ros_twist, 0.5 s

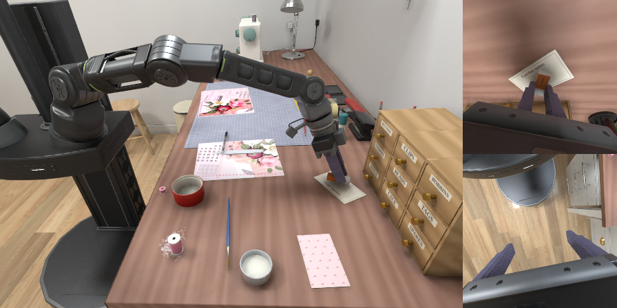R 387 55 1055, 0 0 -100, 0 100 0, 110. L 161 923 797, 17 40 -90, -92 39 0, 21. Camera 752 678 1277, -83 -8 -56, -5 100 -6

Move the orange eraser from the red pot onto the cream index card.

right_twist: {linear: {x: 0.000, y: 0.000, z: 0.000}, angular: {x: 0.00, y: 0.00, z: 0.00}}
right_gripper: {position: 0.110}
left_twist: {linear: {x: -0.001, y: 0.000, z: -0.029}, angular: {x: 0.00, y: -0.02, z: 0.02}}
left_gripper: {position: 0.046}
